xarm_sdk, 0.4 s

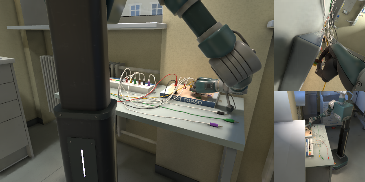R 410 -402 55, 95 11 -30, -12 99 0, 0, tips 16 36 106, 18 58 109, 6 46 63, -10 43 56, -22 42 51. Base. Camera -495 -178 338, 94 10 -32, 11 -99 1
arm.set_servo_cartesian([410.3, -402.2, 54.6, -179.1, 72.7, -172.2])
arm.set_gripper_position(2)
arm.move_thumb(16.0, 36.5, 105.7)
arm.move_index(18.4, 57.7, 108.5)
arm.move_middle(6.2, 45.6, 62.7)
arm.move_ring(-10.5, 43.4, 55.5)
arm.move_little(-22.0, 41.7, 50.6)
base.move(0.0, 0.0, 0.0)

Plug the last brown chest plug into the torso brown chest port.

arm.set_servo_cartesian([406.0, -402.1, 39.0, -179.1, 72.1, -172.2])
arm.set_gripper_position(0)
arm.move_thumb(20.8, 58.8, 89.9)
arm.move_index(23.5, 34.4, 89.4)
arm.move_middle(6.2, 45.6, 62.8)
arm.move_ring(-10.2, 42.7, 55.6)
arm.move_little(-21.7, 42.1, 50.2)
base.move(0.0, -0.1, 0.0)
